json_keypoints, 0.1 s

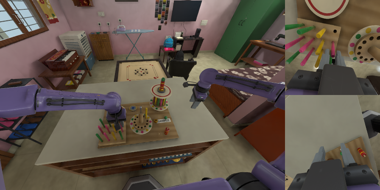R 487 -398 183, 0 0 -100, -94 34 0, 48. L 431 83 133, 0 0 -100, -2 -100 0, 21. Base. Camera 131 -11 661, 71 -10 -70, -14 -99 0
{"right": {"points": [486.6, -398.5, 302.8, 518.7, -409.6, 182.9, 455.0, -386.6, 182.8]}, "left": {"points": [431.7, 83.1, 253.0, 430.9, 62.3, 133.1, 431.7, 102.9, 133.0]}, "base": [0.0, 0.0, 0.000]}

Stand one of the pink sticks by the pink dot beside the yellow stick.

{"right": {"points": [486.4, -399.0, 302.6, 518.5, -410.1, 182.6, 454.8, -387.1, 182.6]}, "left": {"points": [431.4, 82.2, 251.4, 431.0, 61.6, 131.5, 431.7, 102.2, 131.4]}, "base": [0.0, 0.0, -0.001]}
